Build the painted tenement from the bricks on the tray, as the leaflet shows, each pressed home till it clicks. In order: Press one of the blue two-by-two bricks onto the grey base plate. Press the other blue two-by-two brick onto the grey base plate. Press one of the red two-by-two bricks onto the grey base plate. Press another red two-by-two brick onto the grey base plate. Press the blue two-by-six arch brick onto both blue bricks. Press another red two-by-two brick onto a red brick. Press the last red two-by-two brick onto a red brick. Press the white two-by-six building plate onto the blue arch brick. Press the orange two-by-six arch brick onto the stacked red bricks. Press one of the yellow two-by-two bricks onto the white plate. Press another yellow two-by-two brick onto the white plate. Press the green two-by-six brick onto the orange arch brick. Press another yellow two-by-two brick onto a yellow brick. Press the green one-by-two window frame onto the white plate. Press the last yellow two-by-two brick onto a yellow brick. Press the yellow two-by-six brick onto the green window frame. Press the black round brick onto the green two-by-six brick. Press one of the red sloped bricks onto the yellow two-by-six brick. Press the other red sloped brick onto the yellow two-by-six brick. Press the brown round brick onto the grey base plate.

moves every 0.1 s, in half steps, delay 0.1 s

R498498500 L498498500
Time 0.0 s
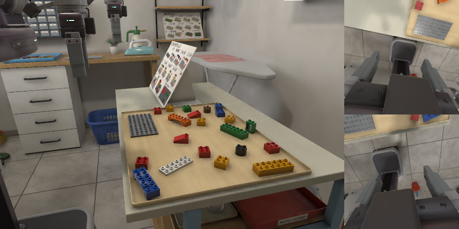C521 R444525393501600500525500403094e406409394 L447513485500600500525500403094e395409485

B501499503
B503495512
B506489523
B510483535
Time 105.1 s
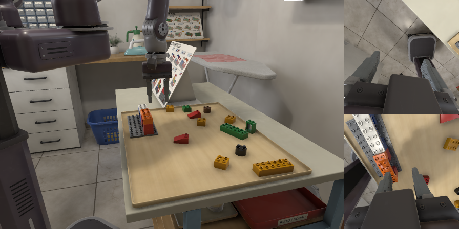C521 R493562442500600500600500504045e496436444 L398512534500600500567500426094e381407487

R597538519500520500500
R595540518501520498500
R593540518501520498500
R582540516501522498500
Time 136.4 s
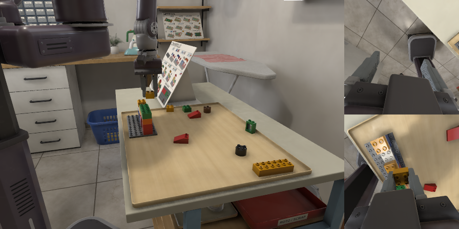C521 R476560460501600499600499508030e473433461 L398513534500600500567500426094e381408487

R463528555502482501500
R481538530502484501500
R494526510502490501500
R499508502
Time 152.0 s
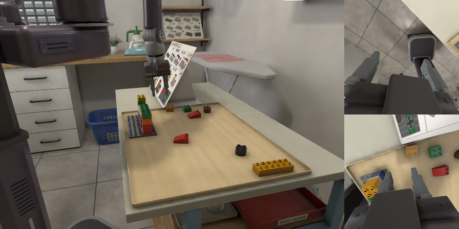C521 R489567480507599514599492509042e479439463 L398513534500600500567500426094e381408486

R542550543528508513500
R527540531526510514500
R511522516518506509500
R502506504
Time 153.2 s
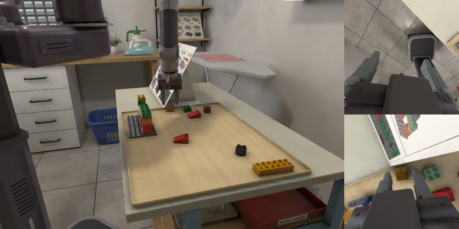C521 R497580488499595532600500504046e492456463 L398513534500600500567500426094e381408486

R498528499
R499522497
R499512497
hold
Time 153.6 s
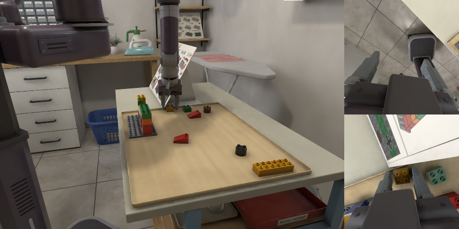C521 R497585488499595532600500504046e493461463 L398513534500600500567500426094e381408486

hold
R498498499500500500473
hold
hold
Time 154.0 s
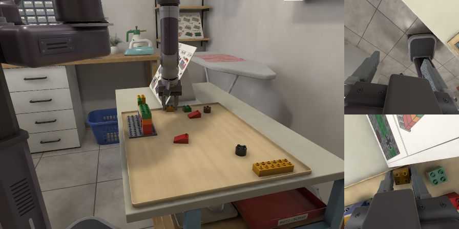C521 R497585488499595532600500504031e493461463 L398513534500600500567500426094e381408486

hold
R499494497
R500472496494500491500
R501446491487498483500
R488426474483494478500
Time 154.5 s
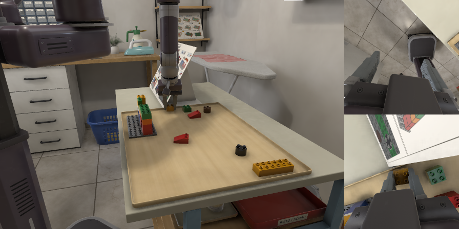C521 R497581488503595530600496504031e489455464 L399513534500600500567500426094e381408486

R472420451482492479500
R457428433485490486500
R448440422492490495500
R441452418498490503500
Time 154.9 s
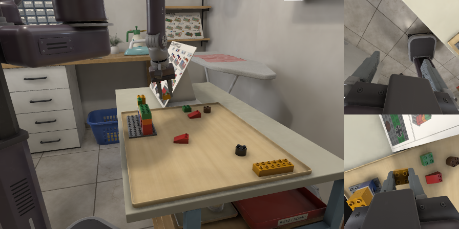C521 R491566477513597520598484511031e480439461 L398513534500600500567500426094e381408486

R437460416502490508500
R438470418508490514500
R439480424512490519500
R451500443514492523500
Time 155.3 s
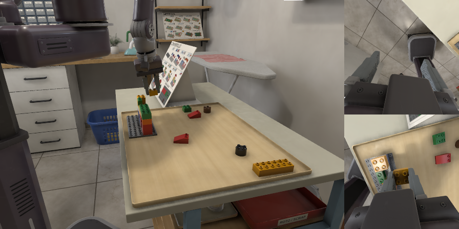C521 R478558461505597524598490518031e481434455 L398513534500600500567500426094e381408486

R467514465515494521500
R483514482510496514500
hold
hold
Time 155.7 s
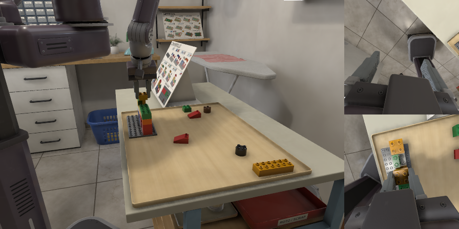C521 R472560454493595532598500521031e490440452 L399513534500600500567500426094e381408487

hold
R498498499
R498500499
R501510498
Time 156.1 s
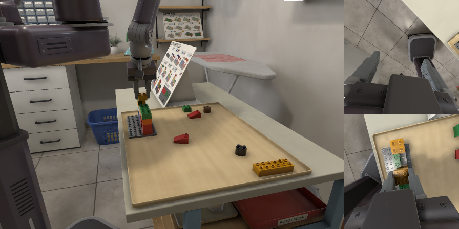C521 R472560454493595532598500521031e489440452 L398513534500600500567500426094e381408486

R499518497
R498516499
R498508503
R499508502
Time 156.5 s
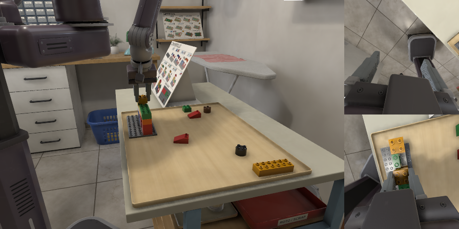C521 R472564454493594532598500521031e490444453 L398513534500600500567500426094e381408486

R498512499
R499512497
R499510497
R502506497
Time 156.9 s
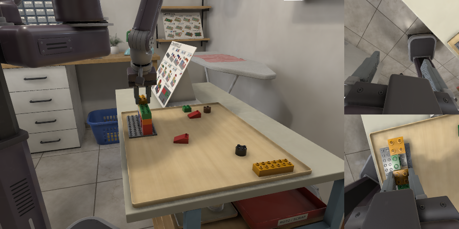C521 R472566455493595532598500521031e490447454 L398513534500600500567500426094e381408486

hold
R498500499
R494500498
R497500498
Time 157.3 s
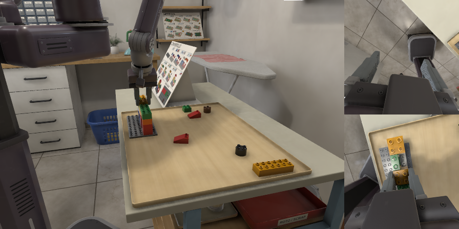C521 R472567454493595532598500521031e491447454 L398513534500600500567500426094e381408486

R501500498
R503506499
R500512500
R500514500
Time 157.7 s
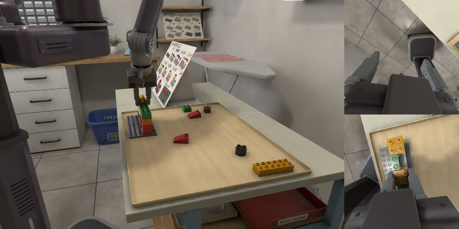C521 R472567454493594532598500521031e491447454 L398513534500600500567500426094e381408486

R500512500
R500506500
R501500498500500500510
R501498498500500500508
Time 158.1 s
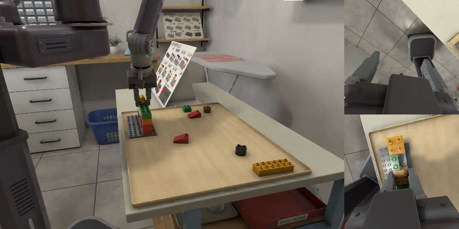C521 R472567454493595532598500521031e491448454 L398513534500600500567500426094e381409487

hold
hold
hold
R498498499
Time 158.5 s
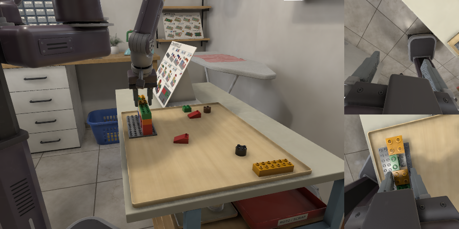C521 R472567454493595532598500521039e491448454 L398513534500600500567500426094e381408486

hold
hold
hold
R502470497494506494500
R506444494487512487500
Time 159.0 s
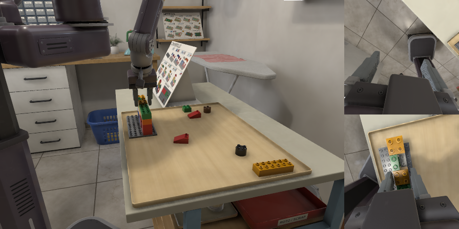C521 R472567454494595531598500521039e489445455 L398513534500600500567500426094e381408486

R511442490487516487500
R519452486490518489500
R527458484489518491500
R537462483489518491500
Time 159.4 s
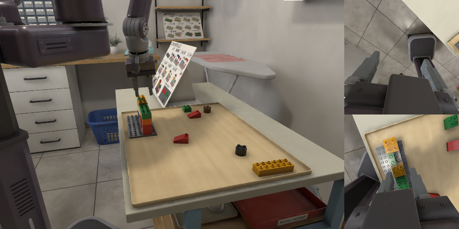C521 R474557453504597525599493511039e482434453 L398513534500600500567500426094e381408486

R560476469486524491500
R585490455485532493500
R600504450488536497500
R600516450492536502500
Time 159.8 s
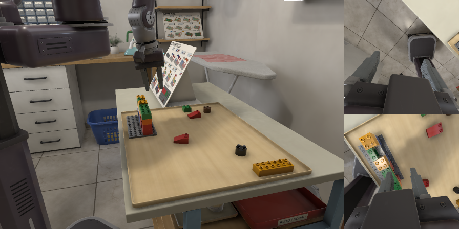C521 R487551447513598514599488494039e486426446 L398513534500600500567500426094e381408487

R600520450495536504500
R600520450496536502500
R600520450498536503500
R598522450498536503500
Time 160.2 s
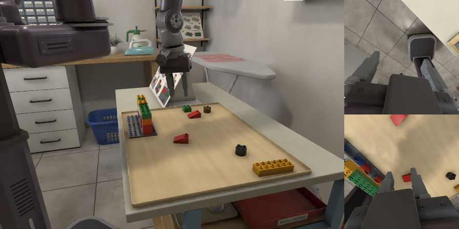C521 R511556435513599506594490466039e504430429 L398513534500600500567500426094e381408486

R595522444499536502500
R587520434499536502500
R572518432499532502500
R555516435499528502500
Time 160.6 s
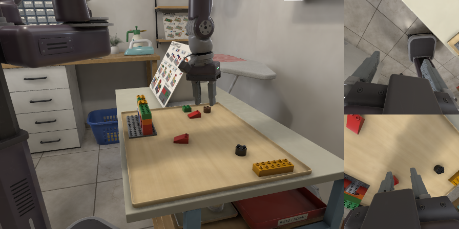C521 R528560425511599503584493446039e511434420 L398513534500600500567500426094e381408486

R547514437499526502500
R540514440501524503500
R536514440499522502500
R534514439499522502500
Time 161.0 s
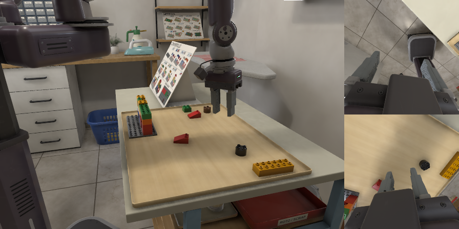C521 R540563411508600501571495429039e518439407 L398513534500600500567500426094e381408486

R541516427499528502500
R552518414501532503500
R556520408500534504500
R557522406500536504500
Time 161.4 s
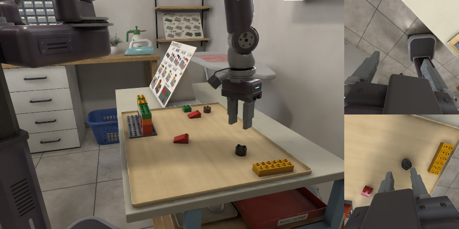C521 R549567397507600500557496418039e521444398 L398513534500600500567500426094e381408487

R554526411500536504500
R548530419500534504500
R535536441500534504500
R519538462500534504500e512554477 Le500502500
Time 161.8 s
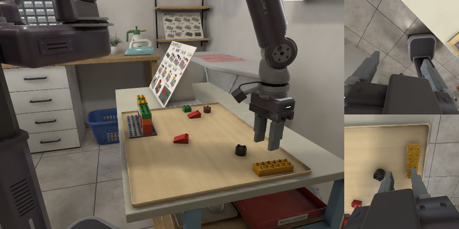C521 R560573379502600500534499406039e524455386 L399513534500600500567500426094e381409487

R506526483499522502500
R500510496500508500500
hold
hold
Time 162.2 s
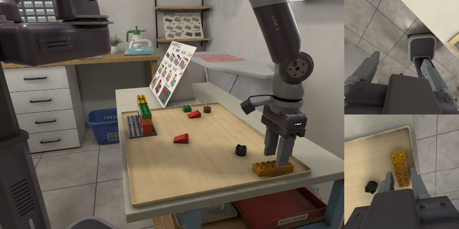C521 R563579374499600500519500402039e525463382 L399513534500600500567500426094e381409487

hold
hold
hold
R497496501
hold
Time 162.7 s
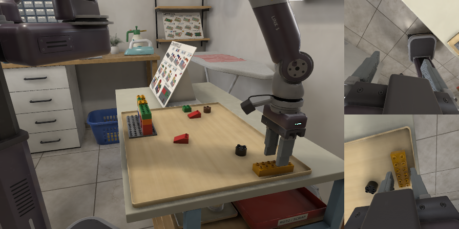C521 R563578374500600500519500402039e525463382 L399513534500600500567500426094e381409486

hold
hold
R497508498
R496520500
R496524500
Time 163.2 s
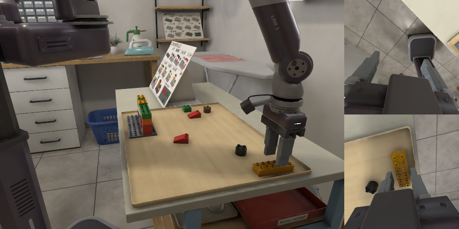C521 R563579374500600500519500402039e525464382 L399513534500600500567500426094e381409486

R496522500
R498512499
hold
R498498499
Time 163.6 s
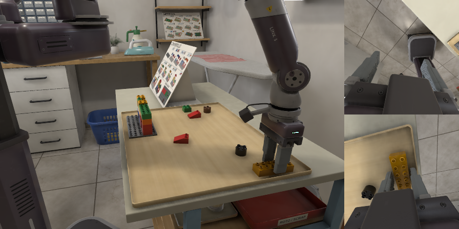C521 R563584374499600500519500402039e525468382 L399513534500600500567500426094e381409486

R497498501498500499480
hold
hold
hold
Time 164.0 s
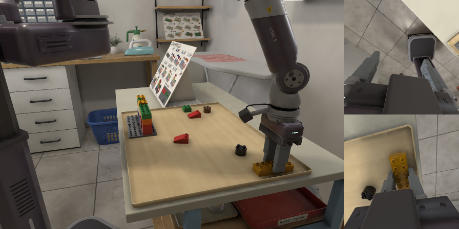C521 R563584374500600500519500402030e526468383 L399513534500600500567500426094e381409486

R496494500
R490474505
R480454516501494498500
R458448537500482500500
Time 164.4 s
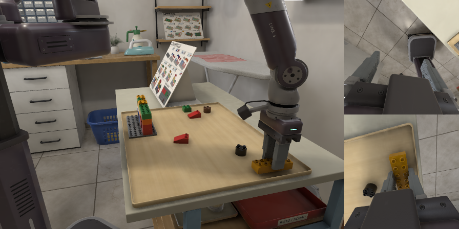C521 R561579375501600500521499402030e525462383 L399513534500600500567500426094e381409486

R436456557502470501500
R424464568502464501500
R422472571501464503500
R421478573501464503500
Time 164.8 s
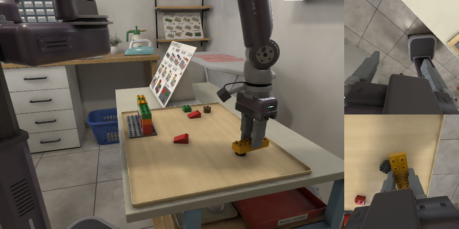C521 R547572389501600500543499410030e523448392 L398513534500600500567500426094e381409486

R421480573502462501500
R419478572502462501500
R419478572502464501500
R419480572500464500500
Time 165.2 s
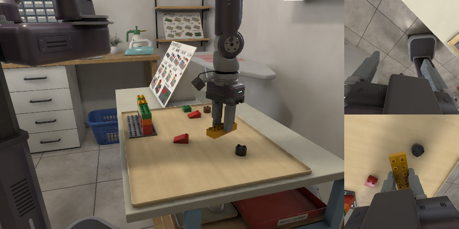C521 R531568404500600500565500424030e520441404 L399513534500600500567500426094e381409486

R420480570500462500500
R422478571501462503500
R419478572501462503500
R419480572502464501500
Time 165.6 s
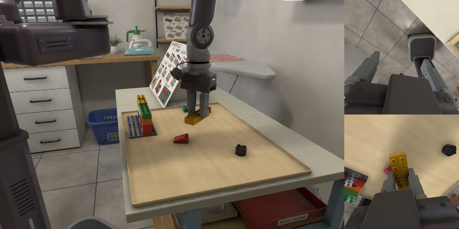C521 R515564420500600499583499445030e515436420 L399513534500600500567500426094e381409486

R419480572502464501500
R419480572502462501500
R422480571502462501500
R422480571502464501500
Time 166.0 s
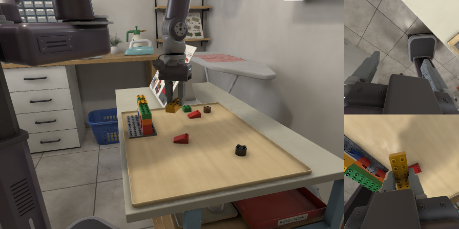C521 R500560433501600499594499466030e506434435 L398513534500600500567500426094e381409486

R422480571501464503500
R422482571501462503500
R422484571502462501500
R427490567502464501500
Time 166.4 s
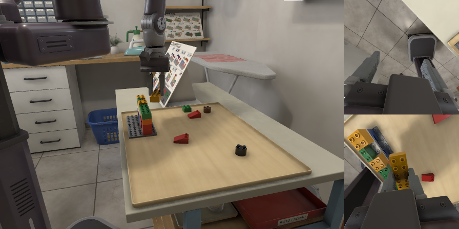C521 R484556449501600499600499492030e488430451 L398513534500600500567500426094e381409486

R432498563502464501500
R450512549501468503500
R470524528501474503500
R487520513502484501500
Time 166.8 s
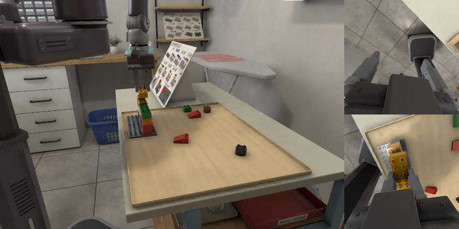C521 R471557461500600499599500516030e472429461 L398513534500600500567500426094e381409486

hold
hold
hold
hold
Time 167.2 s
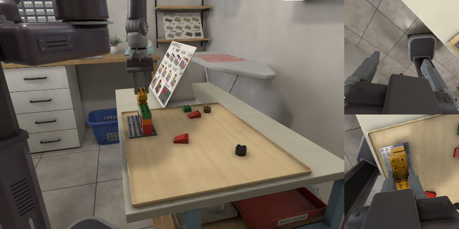C521 R470559462500600500598500521030e470432463 L398513534500600500567500426094e381409486

hold
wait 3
R499506497500498500500
R498514496
R496510495
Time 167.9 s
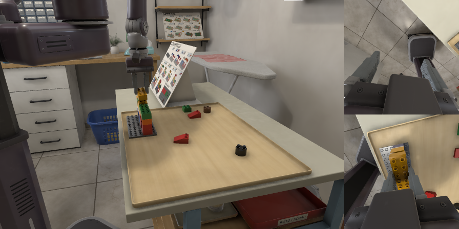C521 R470560462500600500598500521030e471433463 L398513534500600500567500426094e381409486

hold
R499500494e505502508 Le500502500
R503500495
R506500499
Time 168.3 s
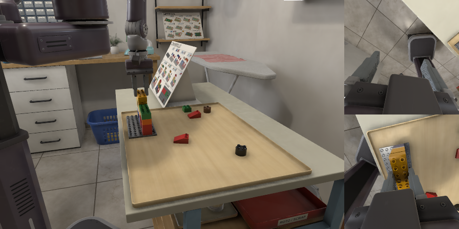C521 R470561461500600500598500522030e471434465 L398513534500600500567500426094e380409486

R503500502
R500500504
R497502505
R496502500
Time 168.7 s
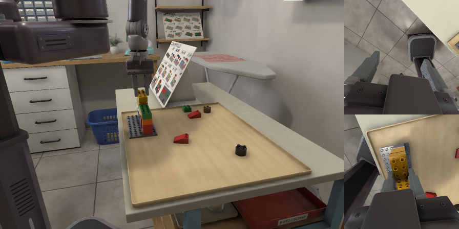C521 R470561462500600500598500522030e471434465 L398513534500600500567500426094e381409486

R496502495
R497502493
R503502492
R503504495
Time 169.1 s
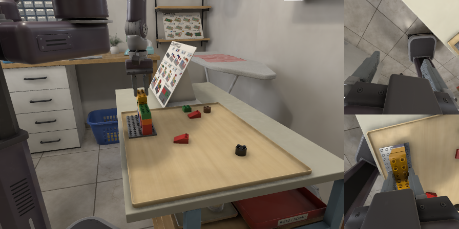C521 R470561462500600500598500522030e471434465 L398513534500600500567500426094e381409486

R501504498
hold
R500502500500500500510
R500500500500500500508
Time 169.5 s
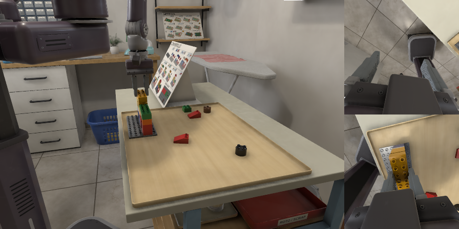C521 R470561462500600500598500522030e471434465 L398513534500600500567500426094e381409486

hold
hold
R499496497
R499482497
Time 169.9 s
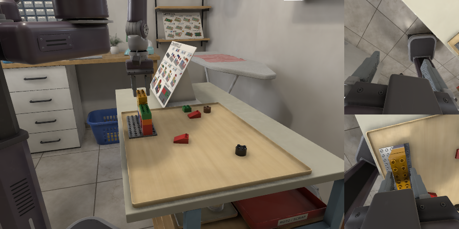C521 R470561462500600500598500522038e471434465 L398513534500600500567500426094e380409486

R499470497
R499476497
hold
hold
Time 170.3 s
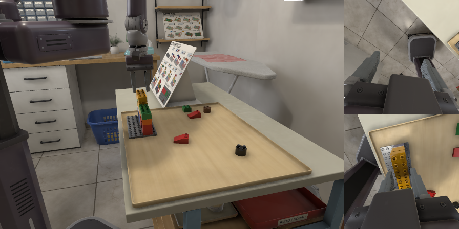C521 R470557462500600500598500522038e470430463 L398513534500600500567500426094e380409486

R500498500500500500470
hold
hold
hold
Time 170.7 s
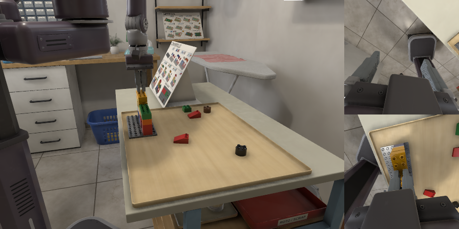C521 R470557462500600500598500522007e470430463 L398513534500600500567500426094e380409486

R499500497
R499504497
R501508498
R501512498
R499512497
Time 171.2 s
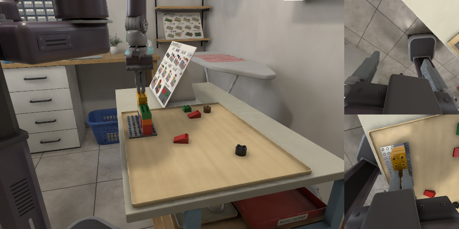C521 R470558462500600500598500522007e471431464 L398513534500600500567500426094e381409486

R499516497
R499522497
R499524497
R499522497
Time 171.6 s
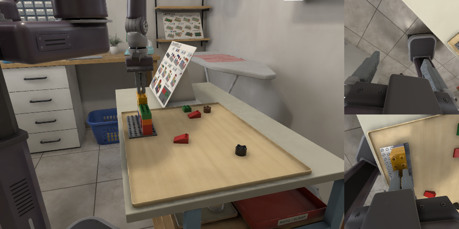C521 R470559462501600500598499522007e471432464 L398513534500600500567500426094e381409486

R499524497
R499526497
R499526497499500502500
R499524497
R499510497
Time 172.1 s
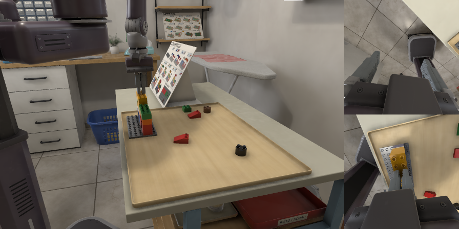C521 R470559462500600500598499522007e471432464 L398513534500600500567500426094e381409486

R499496497
R499492497
hold
hold
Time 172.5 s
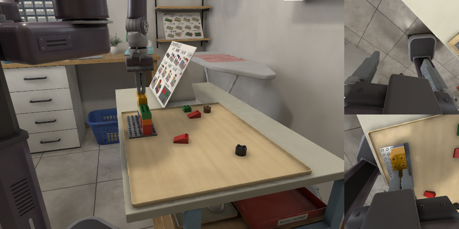C521 R470558462500600500598500522007e471431463 L398513534500600500567500426094e380409486

hold
hold
hold
R513484487500502500500
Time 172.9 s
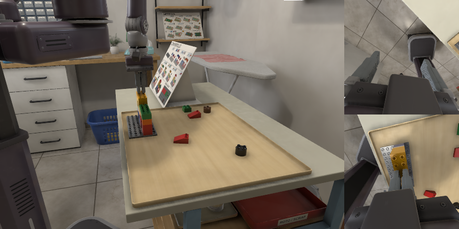C521 R470558462500600500598500522007e471431463 L398513534500600500567500426094e380409486

R530470472500506500500
R554480451500512500500
R574502435500516500539
R583518429500518500500
